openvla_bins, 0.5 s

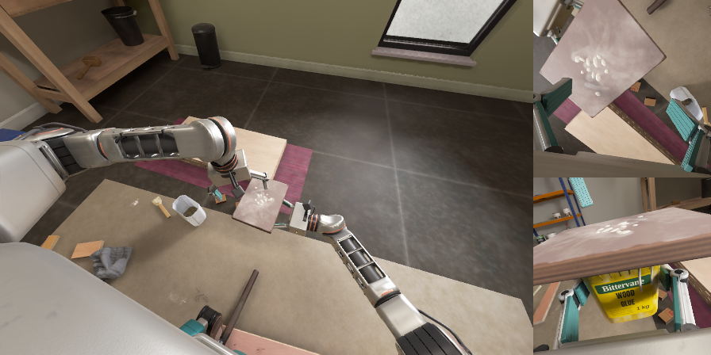R -21 116 674, -94 -21 27, 33 -78 53, 94. L -79 49 592, 13 49 86, -97 25 0, 144. Head 23 56. Camera 1036, 0 -56 -83

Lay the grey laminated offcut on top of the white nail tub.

128 128 128 128 128 128 150 150 134 117 162 151 185 255 128 128
